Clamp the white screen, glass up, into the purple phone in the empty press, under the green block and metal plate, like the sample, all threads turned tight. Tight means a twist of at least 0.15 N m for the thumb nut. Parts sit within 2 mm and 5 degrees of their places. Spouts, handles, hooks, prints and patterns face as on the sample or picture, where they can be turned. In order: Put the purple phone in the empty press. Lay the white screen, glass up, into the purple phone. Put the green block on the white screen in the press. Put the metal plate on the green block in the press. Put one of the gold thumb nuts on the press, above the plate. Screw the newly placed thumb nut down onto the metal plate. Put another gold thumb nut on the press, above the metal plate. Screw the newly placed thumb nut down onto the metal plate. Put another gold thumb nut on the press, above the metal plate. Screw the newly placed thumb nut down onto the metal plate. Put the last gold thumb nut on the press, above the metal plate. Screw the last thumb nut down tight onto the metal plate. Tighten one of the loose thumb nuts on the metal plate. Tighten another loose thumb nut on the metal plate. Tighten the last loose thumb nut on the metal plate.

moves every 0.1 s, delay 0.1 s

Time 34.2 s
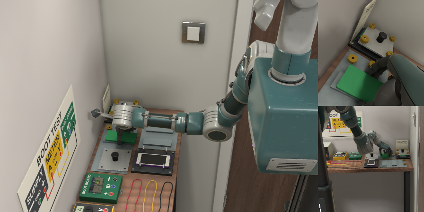C538 R464771552486599505517497599053t515512625i524579626m506579626r490540566l478539559e550721507

Rt501509499i499498500m500498499r500500497l501500497
Ri499497500m500497499
Rt500509499i499494500m500495499r500500497l501500497
Rr500500497
R501497499l500500498
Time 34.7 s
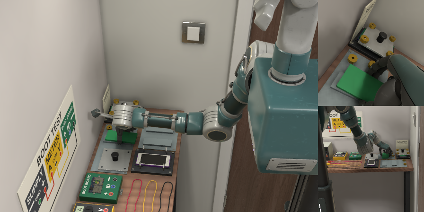C538 R464771552486599505517497599052t515514624i523580625m506580625r490540563l479539556e550721507

R501493499r500500497l500500498
R502486498
R505477496r500501497l500501498
R512473489
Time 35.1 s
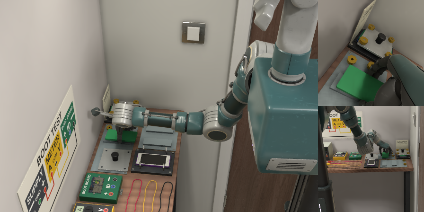C538 R464769551486599505517497599051t515513624i523580626m506580625r490540560l479540554e550721508

R522475479500499500500e521505500
R531483470i500495499r500501498l500501499e530507496
R536491466500499500500e535508492
R538497463500499500500e536508488
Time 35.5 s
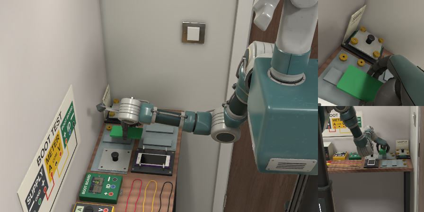C538 R474759542486599505516497599051t515513624i524579625m506580625r490541557l478541552e562724506

R538499463i500496500r500502499l500501499
R537501464500499500500
R536503465
R530510471
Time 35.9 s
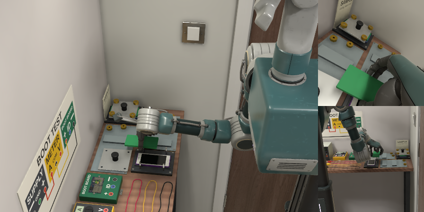C538 R487759529486599505514497599051t515513624i524580625m506580625r490543556l478542551e573726501

R520518480
R511521490e512499497
R505517496
R501510499
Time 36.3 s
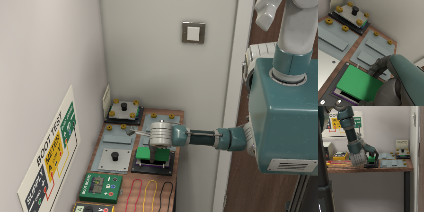C538 R495765520486599505514497599051t515513624i524580625m506580625r490543556l478542551e582727496

hold
hold
R501499499
hold
